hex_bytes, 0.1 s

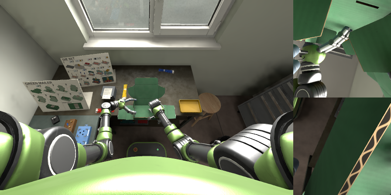R 74 957 314, -10 97 21, -53 -23 82, 126, tips 0 -71 146, 12 81 143, -12 81 144. L -104 867 376, 93 35 -5, -2 17 98, 119, tips 0 69 145, 12 -66 147, -12 -67 147. Base. Head 0 62. Camera 1700, 0 88 47, 100 0 0

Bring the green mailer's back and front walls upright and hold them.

8008008008008008000D580080080080080080080080080082777681380080080011A800800800800800800800800800800800800800800
